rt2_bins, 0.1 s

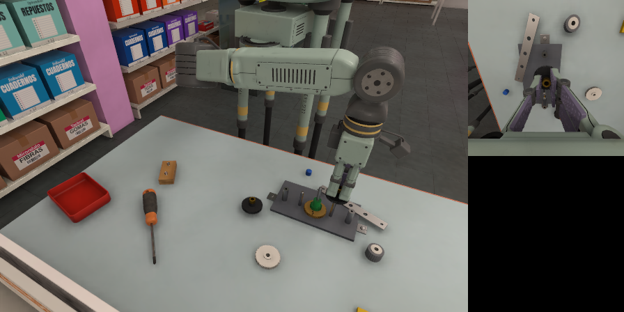R 539 389 106, 0 0 -100, 99 14 0, 15. Base. Camera 1002 440 520, -64 -45 -63, -57 82 0

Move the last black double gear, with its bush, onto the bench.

0 135 130 129 128 128 128 235 128 128 128
